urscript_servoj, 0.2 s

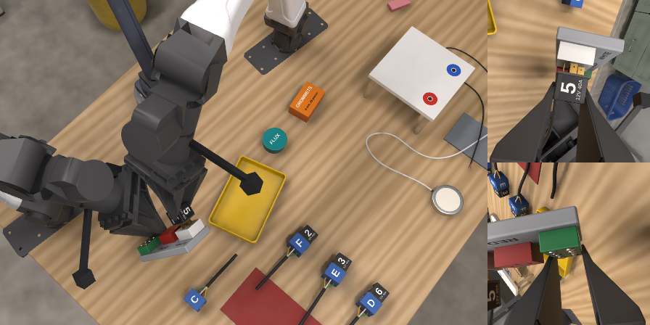R joints 37 -60 156 40 81 -100, 246 -181 900, 46 54 -71, -45 -54 -71, 25. L joints 69 17 79 54 88 -98, 264 -132 982, 15 -48 -87, 16 -85 50, 27. Camera 480 -200 1724, -26 24 -93, 65 76 1
servoj([0.6390, -1.0469, 2.7140, 0.7016, 1.4120, -1.7394]) # right
rq_move(170) # right
servoj([1.2107, 0.3025, 1.3712, 0.9455, 1.5437, -1.7173]) # left
rq_move(163) # left

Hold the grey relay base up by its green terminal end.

servoj([0.6388, -1.0517, 2.7139, 0.7007, 1.4120, -1.7393]) # right
rq_move(204) # right
servoj([1.2109, 0.3089, 1.3541, 0.9611, 1.5437, -1.7173]) # left
rq_move(197) # left
